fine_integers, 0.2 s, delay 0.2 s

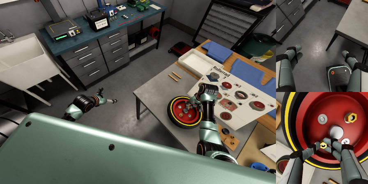R 496 -294 85, 0 0 -100, -15 99 0, 7, tips 0 -12 144, 12 12 146, -12 13 146. L 402 300 151, 60 -11 -79, -18 -98 0, 107, tips 0 63 145, 12 -61 147, -12 -62 147. Base. Camera 118 16 797, 50 12 -86, 23 -97 0
49594,-29397,8546,2368,-31292,44,681,0,-1166,14445,1152,1155,14563,-1151,1295,14600,40236,29979,15080,29054,-2564,9977,10708,0,6278,14548,1151,-6126,14689,-1152,-6156,14665,0,0,0

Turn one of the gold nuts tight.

49326,-29276,8552,-11341,-29287,43,0,0,-69,13952,1152,258,14265,-1152,459,14291,40231,30025,15073,29051,-2561,9974,10692,0,6286,14543,1152,-6128,14670,-1151,-6151,14623,-1,3,2
